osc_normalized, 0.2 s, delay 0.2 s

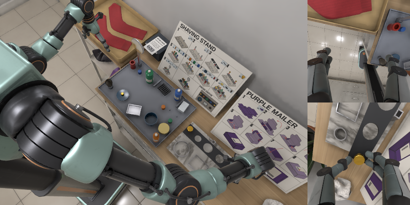R 387 -639 103, 0 0 -100, 95 32 0, 31, tips 0 -25 145, 12 23 147, -12 24 147. L 491 230 189, 0 0 -100, 0 -100 0, 126, tips 0 75 145, 12 -74 147, -12 -74 147. Base. Camera 94 -440 1032, 33 25 -91, 61 -79 0

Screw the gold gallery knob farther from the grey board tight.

[0.001, 0.000, -0.004, 0.003, 0.001, 0.669, 0.51, 0.000, 0.000, 0.000, 0.000, 0.000, 0.000, 0.000, 0.000, 0.000, 0.000, 0.000, 0.000, 0.000, 0.000, 0.000, -1.00, 0.000, 0.000, 0.000, 0.000, 0.000, 0.000, 0.000, 0.000, 0.000, 0.000, 0.000, 0.000]
